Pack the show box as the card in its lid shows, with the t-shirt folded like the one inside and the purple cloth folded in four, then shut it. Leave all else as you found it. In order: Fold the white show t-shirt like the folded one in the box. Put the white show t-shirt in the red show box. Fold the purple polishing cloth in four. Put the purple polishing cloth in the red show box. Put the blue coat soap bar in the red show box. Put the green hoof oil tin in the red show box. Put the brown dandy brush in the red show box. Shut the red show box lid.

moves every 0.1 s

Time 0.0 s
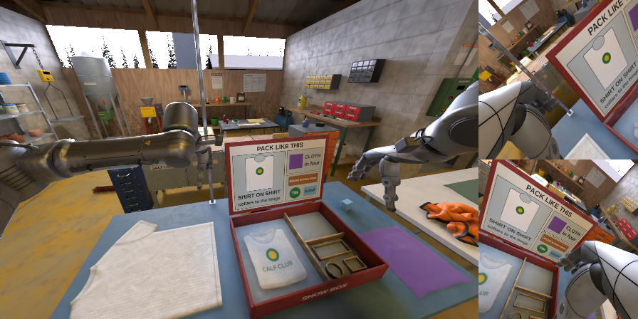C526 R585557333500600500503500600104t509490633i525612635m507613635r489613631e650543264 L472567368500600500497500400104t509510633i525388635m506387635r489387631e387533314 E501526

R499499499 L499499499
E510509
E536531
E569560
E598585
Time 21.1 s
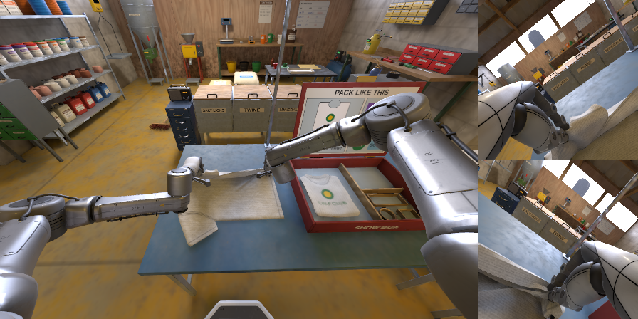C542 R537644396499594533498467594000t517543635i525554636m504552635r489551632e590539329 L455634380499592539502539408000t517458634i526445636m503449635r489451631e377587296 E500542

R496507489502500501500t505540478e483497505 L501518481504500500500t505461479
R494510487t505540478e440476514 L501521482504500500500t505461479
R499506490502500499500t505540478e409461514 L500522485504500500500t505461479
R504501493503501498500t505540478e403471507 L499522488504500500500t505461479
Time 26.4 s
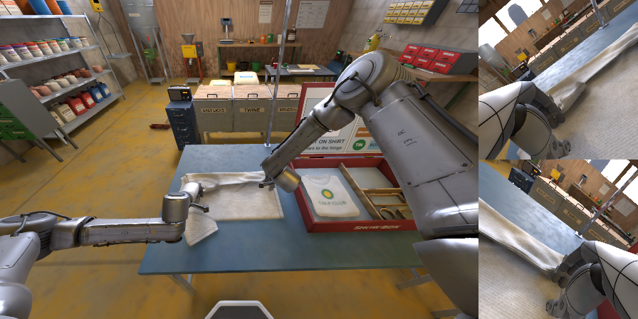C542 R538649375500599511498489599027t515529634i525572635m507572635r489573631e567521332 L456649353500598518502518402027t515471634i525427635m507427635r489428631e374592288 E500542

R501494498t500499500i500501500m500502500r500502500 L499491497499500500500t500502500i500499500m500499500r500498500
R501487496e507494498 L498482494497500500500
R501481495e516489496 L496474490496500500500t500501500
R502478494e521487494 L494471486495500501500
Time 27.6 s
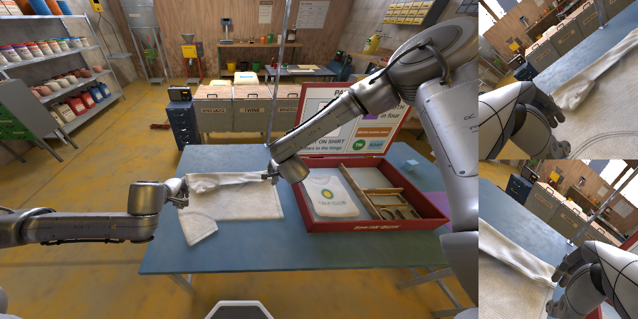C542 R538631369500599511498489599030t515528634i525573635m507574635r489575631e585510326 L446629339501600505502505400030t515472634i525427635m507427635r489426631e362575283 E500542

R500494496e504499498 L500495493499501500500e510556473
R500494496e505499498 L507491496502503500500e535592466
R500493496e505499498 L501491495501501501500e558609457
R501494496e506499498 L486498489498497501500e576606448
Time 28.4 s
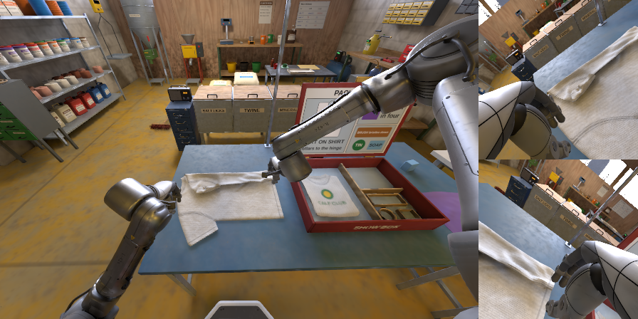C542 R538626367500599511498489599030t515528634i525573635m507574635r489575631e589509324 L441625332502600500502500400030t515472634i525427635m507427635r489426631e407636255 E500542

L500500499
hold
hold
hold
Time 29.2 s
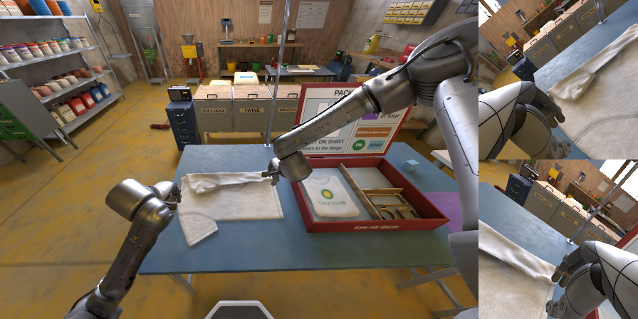C542 R537627364496600507502494600030t515528634i525573635m507574635r489575631e590510323 L441626332500600500502500400030t515472634i525427635m507427635r489426631e408636255 E500542

R490511475487514514500e506509501
R486512469484518517500e508511501
R481511465480522521500e511513500
R476508462477527524500e513516500
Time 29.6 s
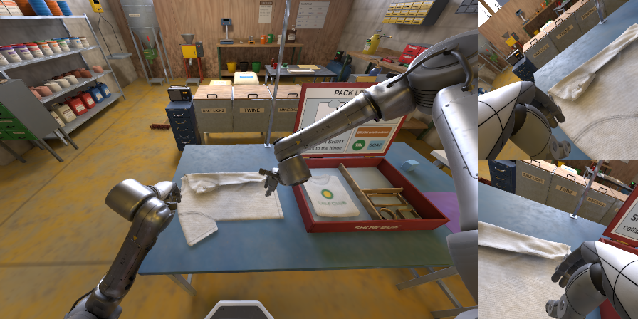C542 R531631354476597492522514597030t515528634i525573635m507574635r489575631e594514323 L441626332500600500502500400030t515472634i525427635m507427635r489426631e408636255 E500542

R472503462474531526500e514517499
R467497463472535528500e516518498
R463491467469540529500e516521498
R461483474466544530500e520523496
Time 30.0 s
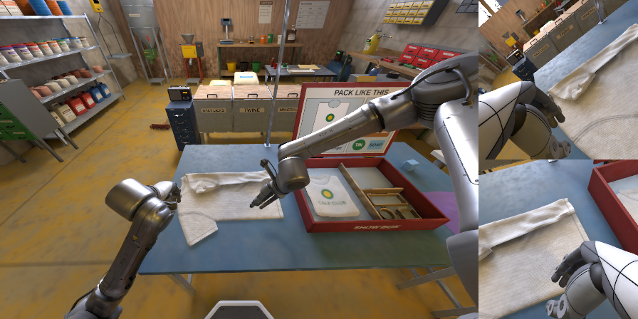C542 R514630336430569482549566557030t515528634i525573635m507574635r489575631e600522323 L441626332500600500502500400030t515472634i525427635m507427635r489426631e408636255 E500542

R463476484464547531500e521523494
R466472496462551531500e521525493
R471468508459554530500e524526491
R479469519457555530500e525529489
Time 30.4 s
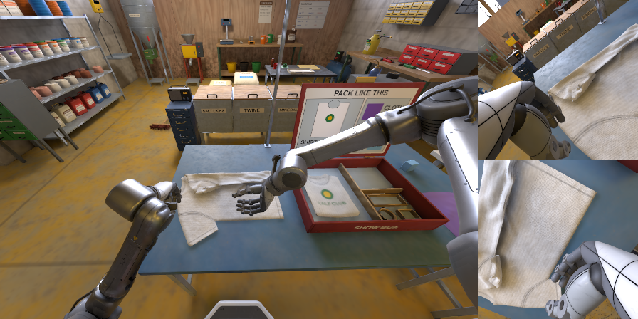C542 R499618336407531518527594480030t515528634i525573635m507574635r489575631e607530321 L441626332500600500502500400030t515472634i525427635m507427635r489426631e408636255 E500542

R488470530456556530500e526532487
R493469539454559533500
R493465545453561538500
R496466548454562542500
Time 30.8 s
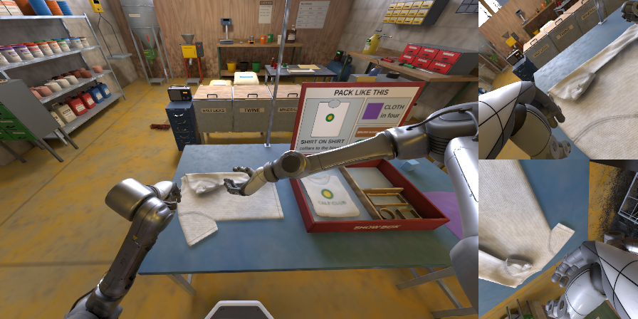C542 R495604354436524573447555436030t515528634i525573635m507574635r489575631e615540317 L441625332500600500502500400030t515472634i525427635m507427635r489426631e408636255 E500542

R506474546455561541500
R520487542456559540500
R531501535458557537500
R538514526460554534500
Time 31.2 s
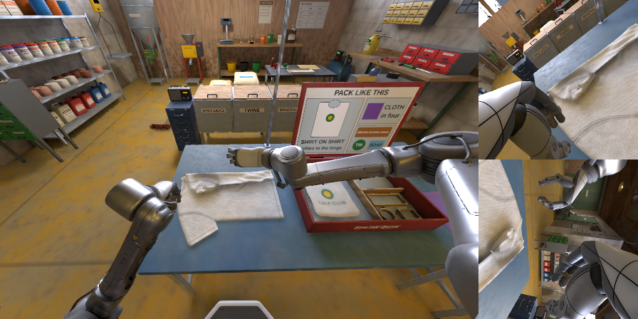C542 R504600372486556581402482496030t515528634i525573635m507574635r489575631e618554314 L441625332500600500502500400030t515472634i525427635m507427635r489426631e408636255 E500542

R541522516462552530500
R541528505465548525500
R540531497468545521500
R537531490472541516500
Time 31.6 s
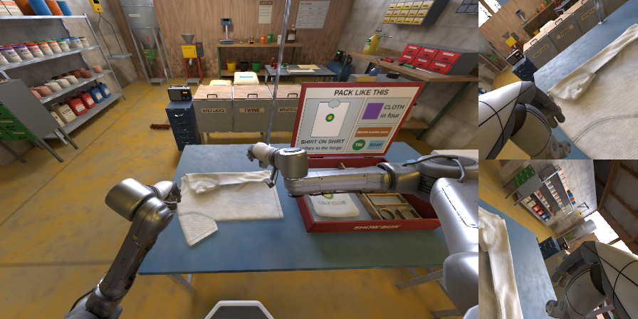C542 R522612375503590544437468571030t515528634i525573635m507574635r489575631e621566309 L441625332500600500502500400030t515472634i525427635m507427635r489426631e408636255 E500542

R533529485475537512500e502522491
R528525482479532509500e501520492
R523521482483527506500e501517493
R519517483486521504500
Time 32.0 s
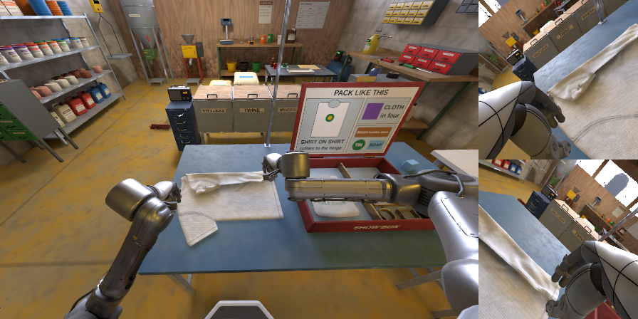C542 R534624367501599512481489598030t515528634i525573635m507574635r489575631e622574305 L441626332500600500502500400030t515472634i525427635m507427635r489426631e408636255 E500542

R514512486489516502500
R509508490493511500500
R504503494497505500500
hold
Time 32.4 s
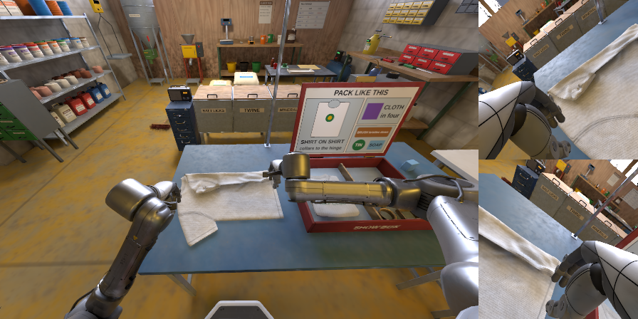C542 R538628362500600500498500600030t515528634i525573635m507574635r489575631e623576304 L441626332500600500502500400030t515472634i525427635m507427635r489426631e408636255 E500542

hold
R500499499500500499500
hold
L501499503t500498500i500502500m500503500r500503500
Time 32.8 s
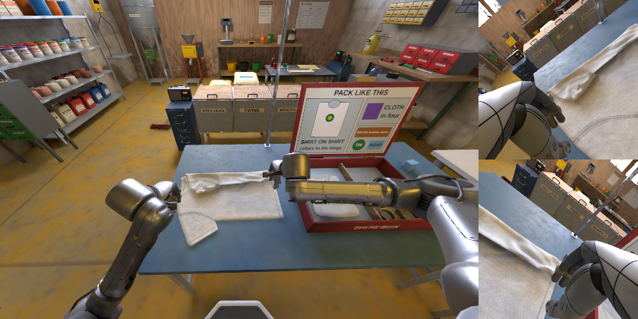C542 R538628362500600500498500600030t515528634i525573635m507574635r489575631e623576304 L441626332500600500502500400030t515472634i525427635m507427635r489426631e408636255 E500542

L505499512t501496500i500504500m500505500r500505500
L509500523t501496500m500505500r500505500
L513501532t501496500i500504500m500505500r500505500
L514502536t500497500i500504500m500505500r500505500
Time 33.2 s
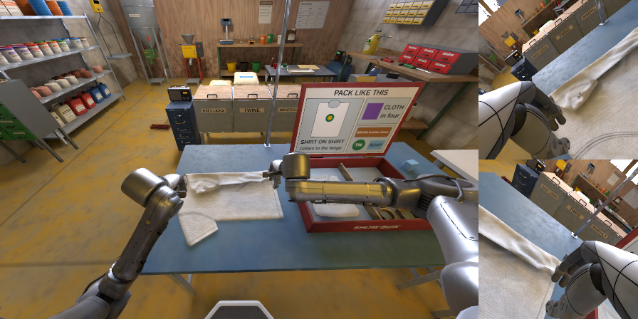C542 R538628362500600500498500600030t515528634i525573635m507574635r489575631e623576304 L445626343500600500502500400019t516467634i525431635m507433635r489432631e411635263 E500542

L514503537t500497500i500504500m500505500r500505500
L513504536t500497500i500504500m500505500r500505500
L512505535t501497500i500504500m500505500r500505500
L512506534t501497500i500504500m500503500
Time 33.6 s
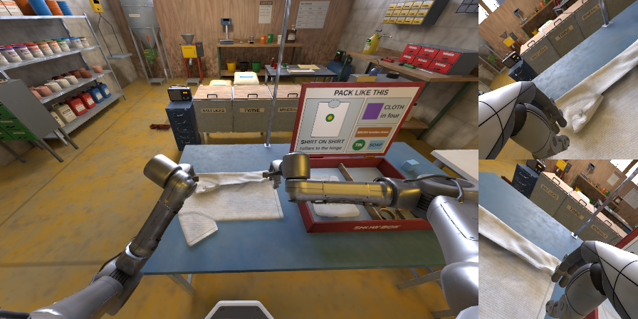C542 R538628362500600500498500600030t515528634i525573635m507574635r489575631e623576304 L450628358500600499502499400010t516464634i525437635m507439635r489439632e415632274 E500542

L511507534501501500500t501496500i500504500
L510508533i500503500
L509512532t501496500
L508517531502500500500t500496499i500503499m500502499
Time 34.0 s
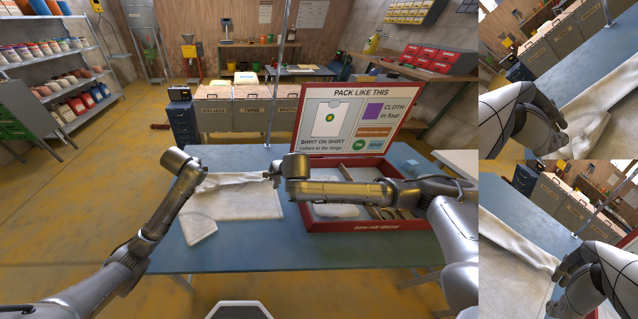C542 R538628362500600500498500600030t515528634i525573635m507574635r489575631e623576304 L455633372500600499501499400003t517459634i525440635m507440635r489440631e419629282 E500542

L507522529t500501500i500501500m500501500
L506524526502500500500t499500500
L505521520502500500500t500493498i499503499m500502499
L503517513t501486495i499507497m500504498
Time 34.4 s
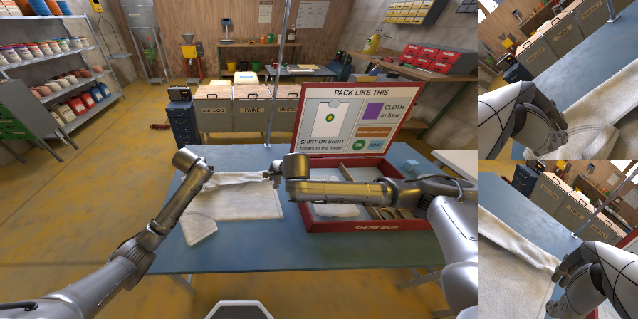C542 R538628362500600500498500600030t515528634i525573635m507574635r489575631e623576304 L457642383500600501501501400000t518456633i524443635m507442635r489440631e422628285 E500542

L501516506t500501501i500499500m500499500
L499516501
L499514499
L499512498
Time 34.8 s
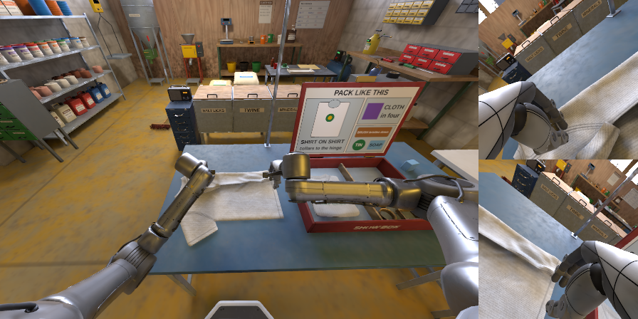C542 R538628362500600500498500600030t515528634i525573635m507574635r489575631e623576304 L457649384500600501501501400002t517458634i524441635m507441635r489440631e423629284 E500542

L500509498
L500505499
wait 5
L499499499
hold
hold
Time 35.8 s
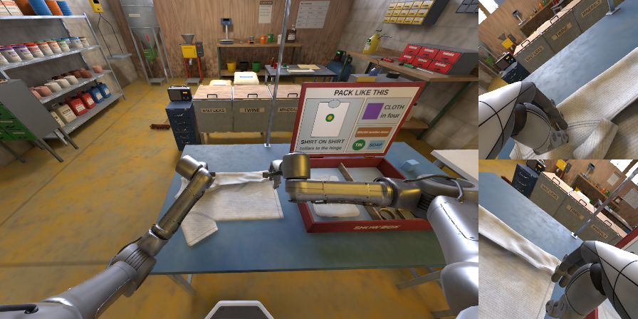C542 R538628362500600500498500600030t515528634i525573635m507574635r489575631e623576304 L457651384500600501501501400002t517459634i524441635m507441635r489440631e423630282 E500542

L499500498t500502500i500498500m500498500r500499500
L499501497499500500500t499505500i500495500m500495500r500495500
L499501496t499508500i500492500m500492500r500492500
L500500496499500500500t498510500i501490501m500490501r500490500
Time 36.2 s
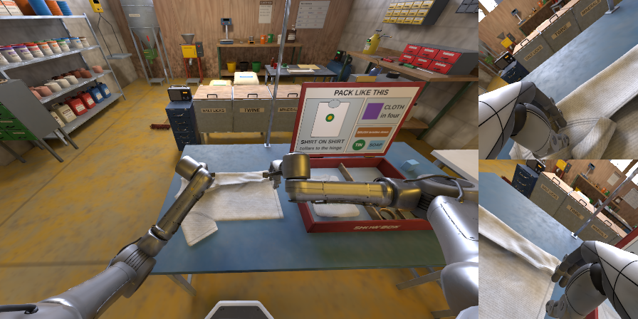C542 R538628362500600500498500600030t515528634i525573635m507574635r489575631e623576304 L457651383500600500501500400014t516464634i524435635m507434635r489433631e422630282 E500542

L500499496t498511500i501489501m500489501r500490500
L500499496t498514499i500487500m500489500r500489500
L499499496t498514500i500486500m500487500r500489500
L499499496t498511500i500484500m500486500r500489500
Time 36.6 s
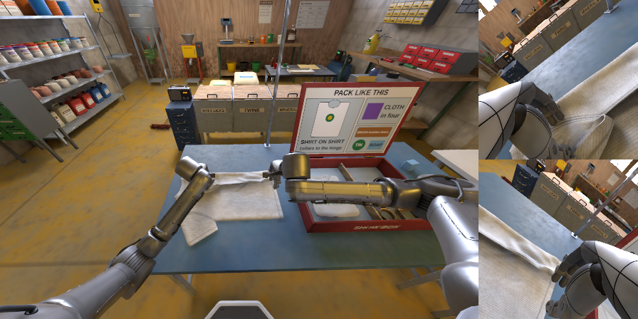C542 R538628362500600500498500600030t515528634i525573635m507574635r489575631e623576304 L457651382500600500501500400040t514478634i525421635m507422635r489421631e422630281 E500542

L500500496t498510500i500487500m500488500r500489500
L500500495t498509500i500491500m500490500r500489500
L500499495t498510500i500492500m500490500r500489500
L499499496t498511500i500490500m500488500r500489500
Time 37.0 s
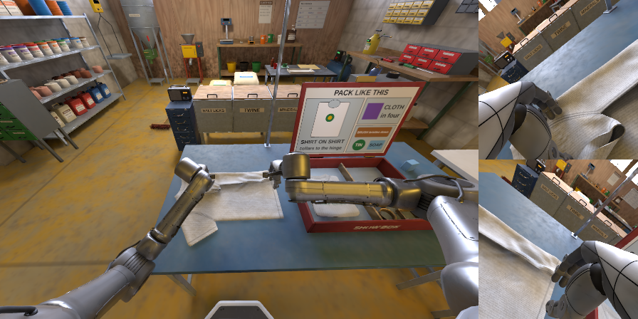C542 R538628362500600500498500600030t515528634i525573635m507574635r489575631e623576304 L457651380500600500501500400070t512492634i525405636m507406635r489405632e422631280 E500542

L500499497t498511500i500489500m500485500r500489500
L500499496t498511500i500490500m500486500r500489500
L500499496t499509500i500492500m500487499r500491500
L499500496
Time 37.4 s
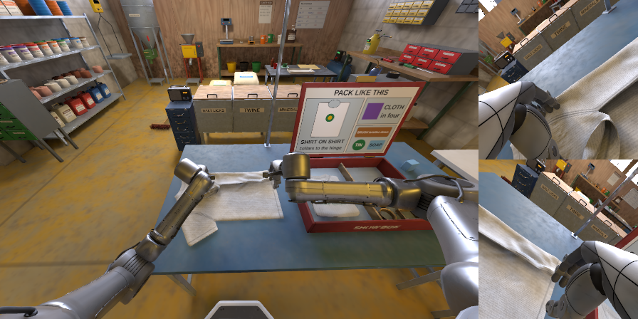C542 R538628362500600500498500600030t515528634i525573635m507574635r489575631e623576304 L457651379500600500501500400099t509505634i525392636m507388635r489392632e422632279 E500542

L499500496m499500500
L500499496m500501501r500500499
L500499496t500493501i500504501m500504501r500504500
L500499496t500486502i499508501m500505500
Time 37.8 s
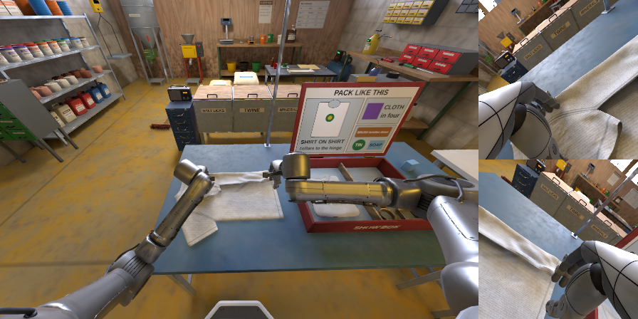C542 R538628362500600500498500600030t515528634i525573635m507574635r489575631e623576304 L457651377500600500501500400095t510502635i525394636m506390636r489393631e422632278 E500542

L499500496t500481502i499511502m500507500r500503500
L499500496t499486501r500502500e497499500
L500499495t499496499i500503500r500503500e497499500
L500499495t498504499i500499499m500500501
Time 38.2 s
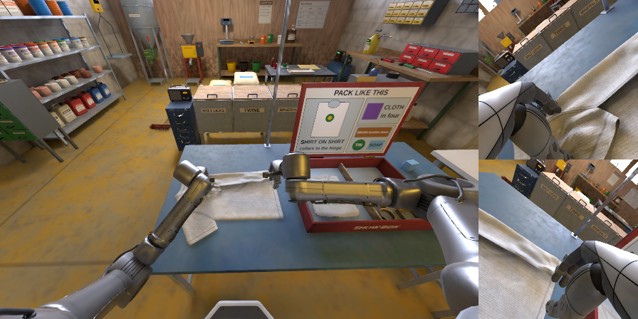C542 R538628362500600500498500600030t515528634i525573635m507574635r489575631e623576304 L457651376500600500501500400074t512489636i524402637m506395636r489397632e421632277 E500542

L499500496t498507499m500499500r500503500
L499500497t498506499m500501500r500503500
L500499496t499505498i500499499m500501499
L500499496t499504499i500498500
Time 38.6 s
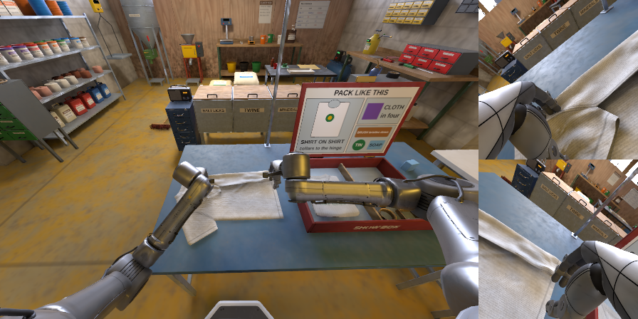C542 R538628362500600500498500600030t515528634i525573635m507574635r489575631e623576304 L457651375500600500501500400082t511495635i524400636m506395635r489400631e421633276 E500542

L500499496i501499499r500502500
L500499496i501501500m500501500r500503500
L500500496r500502500
L500500496
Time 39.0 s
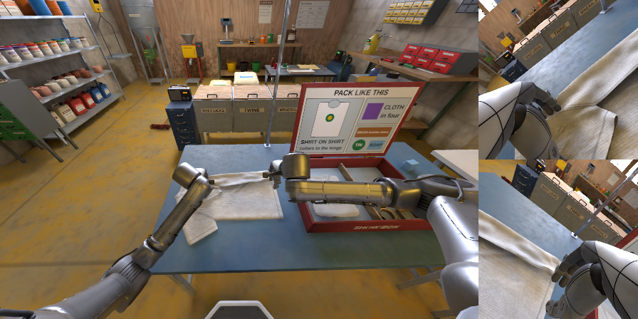C542 R538628362500600500498500600030t515528634i525573635m507574635r489575631e623576304 L457651373500600500501500400085t511498634i525399636m506396635r489402631e421633275 E500542

L500499496
L499499495
L499500495t500501499
L500500496
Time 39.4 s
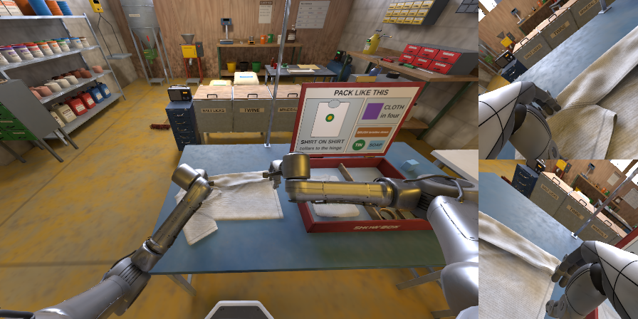C542 R538628362500600500498500600030t515528634i525573635m507574635r489575631e623576304 L457651372500600500501500400085t511498634i525399636m506396635r489402631e420634274 E500542

L500499498i500500499
Lm500501500r500501500
Lt500499500i500501500r500502500
Lt500498500m500502500
Li500502500r500502500
hold
Lm500502500
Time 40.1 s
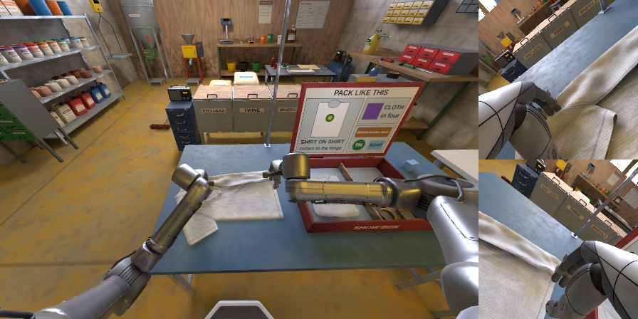C542 R538628362500600500498500600030t515528634i525573635m507574635r489575631e623576304 L457651372500600500501500400082t511497634i525401635m506398635r489404631e420634274 E500542

L500497499t500498500i500501500r500502500
L499491499m500502500
L498484498i500502500
L497477498t500502500i500498500r500493500
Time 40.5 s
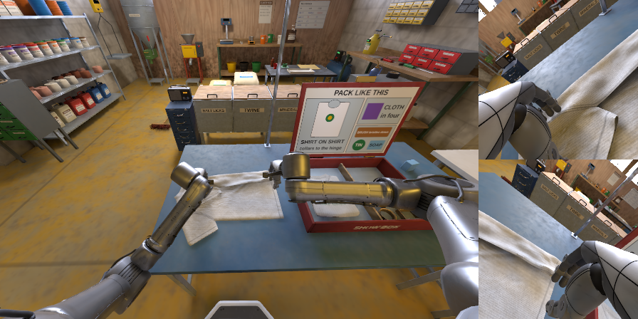C542 R538628362500600500498500600030t515528634i525573635m507574635r489575631e623576304 L457648371500600500501500400079t511496634i525402635m506400635r489406631e420633275 E500542

L496473497t499506500i500494500m500497500r500490500
L495472496t499509500i500491500m500493500r500488500
L494472495t499508500i500492500m500492500r500491500
L492472494m500495500
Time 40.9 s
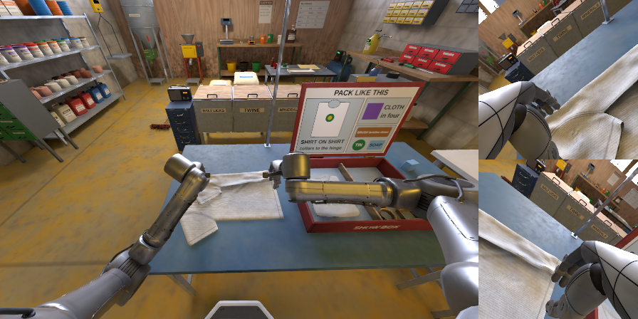C542 R538628362500600500498500600030t515528634i525573635m507574635r489575631e623576304 L455637370500600500501500400095t510505634i525393635m506393635r489393632e419631279 E500542

L491474493
L492479493
L494486495
L497493497
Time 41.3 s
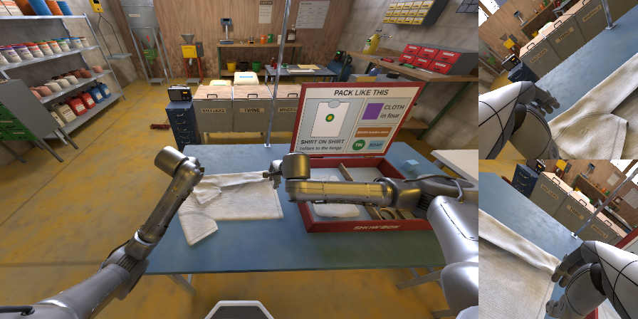C542 R538628362500600500498500600030t515528634i525573635m507574635r489575631e623576304 L452629368500600500501500400099t509506634i525391635m506392635r489391632e418630281 E500542

hold
hold
hold
L500499499e481492505
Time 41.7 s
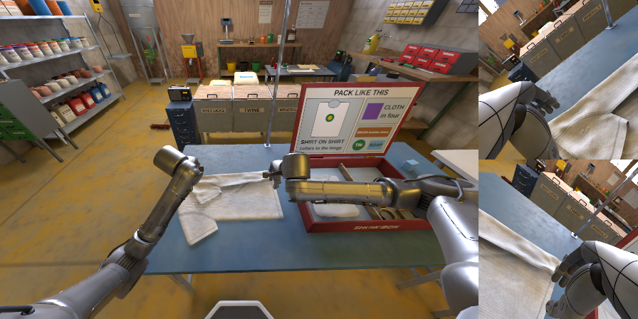C542 R538628362500600500498500600030t515528634i525573635m507574635r489575631e623576304 L452628368500600500501500400099t509506634i525391635m506392635r489391632e418629281 E500542

Le459480510
Le447470513
Le448464514
L499499499e451459514
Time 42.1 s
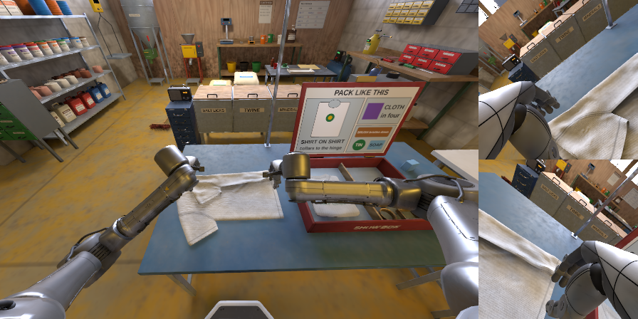C542 R538628362500600500498500600030t515528634i525573635m507574635r489575631e623576304 L452628368499600500502500400099t509506634i525391635m506392635r489391632e399619286 E500542

Le455455515
Le460452516
Le465449517
Le470447517
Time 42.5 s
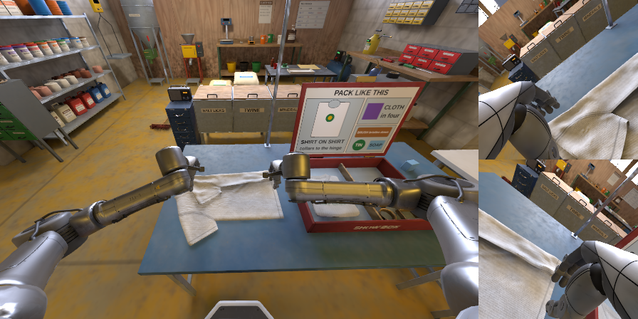C542 R538628362500600500498500600030t515528634i525573635m507574635r489575631e623576304 L452628368499600500502500400099t509506634i525391635m506392635r489391632e382600292 E500542

Le476446517
Le481446517
Le487448516
Le492462511
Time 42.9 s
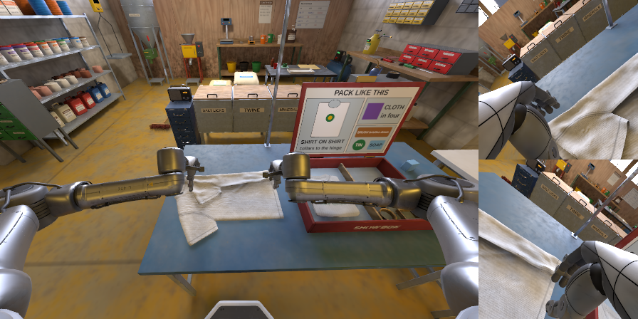C542 R538628362500600500498500600030t515528634i525573635m507574635r489575631e623576304 L452628368499600500501500400099t509506634i525391635m506392635r489391632e374578299 E500542

hold
L500499499
hold
hold
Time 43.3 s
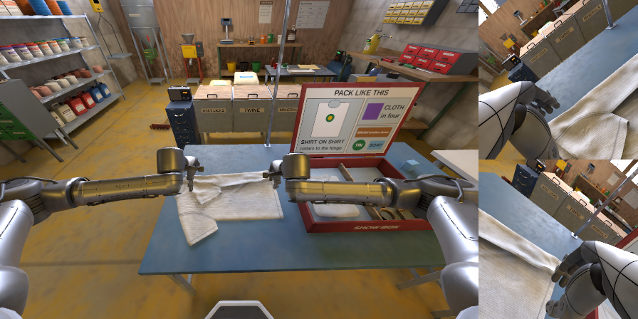C542 R538628362500600500498500600030t515528634i525573635m507574635r489575631e623576304 L452628368500600500501500400099t509506634i525391635m506392635r489391632e373573300 E500542

B499500500
B490501501
R500499499 B475501503
B460502504
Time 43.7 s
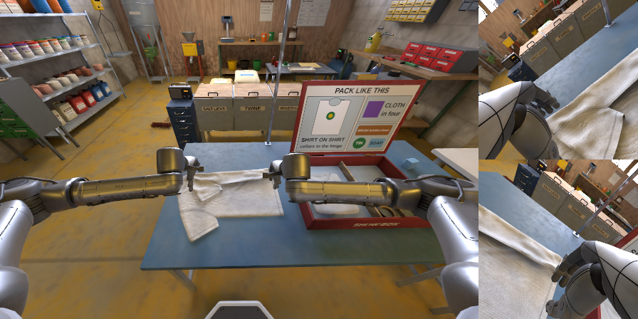C542 R538629360500600499498501600030t515528634i525573635m507574635r489575631e623576303 L452629366500600499501499400099t509506634i525391635m506392635r489391632e373573300 E500542

B453502505
B455502505
B467501504
B484501502
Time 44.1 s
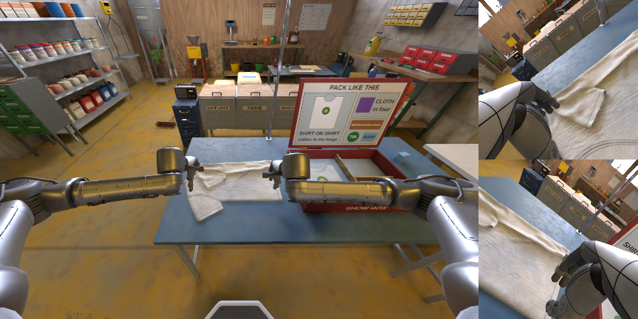C541 R538628363500600501498499600030t515528634i525573635m507574635r489575631e623576307 L452627369500600501501501400099t509506634i525391635m506392635r489391632e374574303 E500542

hold
hold
hold
hold
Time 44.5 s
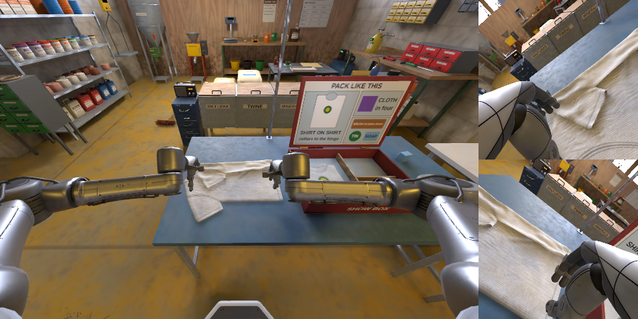C542 R538629361500600500498500600030t515528634i525573635m507574635r489575631e623576303 L452628367500600500501500400099t509506634i525391635m506392635r489391632e373573299 E500542

hold
hold
hold
hold
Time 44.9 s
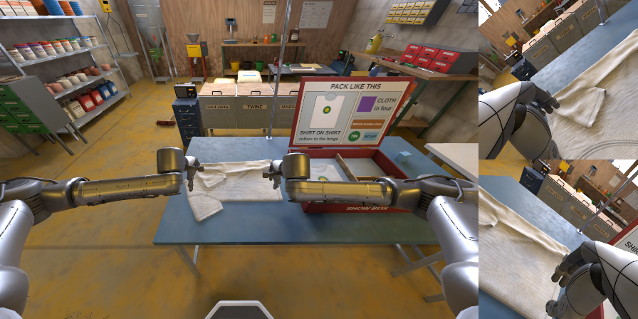C542 R538628362500600500498500600030t515528634i525573635m507574635r489575631e623576304 L452628368500600500501500400099t509506634i525391635m506392635r489391632e373574300 E500542

hold
hold
R501501499t500499500i500501500 L502500494t501496500i500504500m500503500r500502500
R501504499 L503501490t501493500i500508500m500507500r500506500
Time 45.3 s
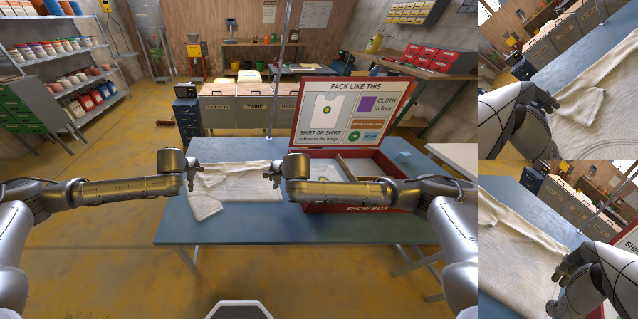C542 R539629362500600500498500600030t515528634i525574635m507574635r489575631e623576304 L453628367500600500501500400094t510504634i525394635m506393635r489392632e373574300 E500542

R501507499 L505503486t502491500i500510500m500510500r500509500
R502508499 L505504483t502490500i500510500m500511500r500510500
R502508499501501500500 L505505482t502490500i500510500m500511500r500510500
R502508499 L506505482t502489500i500510500m500511500r500510500
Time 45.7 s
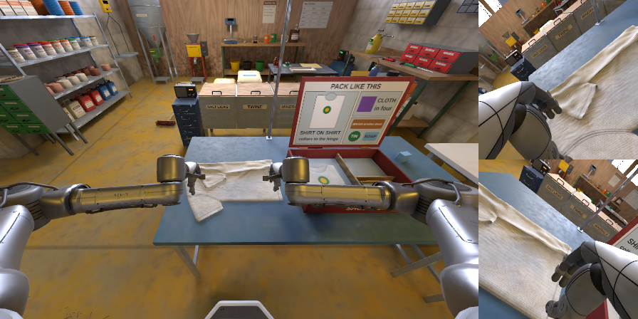C542 R539632362500600501499499600031t515527634i525574635m507574635r489575631e623578303 L454630360500600500501500400068t512491634i525408635m506407635r489405632e373576298 E500542

R502509499 L506506483500501500500t502489500i500510500m500510500r500511500
R502509499 L505507483t502489500i500511500m500510500r500511500
R502509499501500500500 L504507484t502490500i500511500m500511500r500511500
R502508499 L504508484t501491500i500506500m500510500r500511500
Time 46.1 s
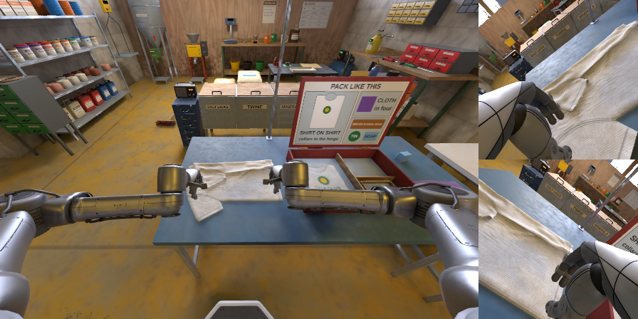C542 R540637362500600501499499600031t515527634i525574635m507574635r489575631e623581301 L456633353500600500501500400041t514478634i525421635m506421635r489419632e373580296 E500542

R502508499 L504508485t500497500i500505500m500505500r500505500e501506498
R502508499 L504509485t500498500i500504500m500503500r500504500
R502509499 L504509486t500498500i500503500
R502509499501501500500 L503509486
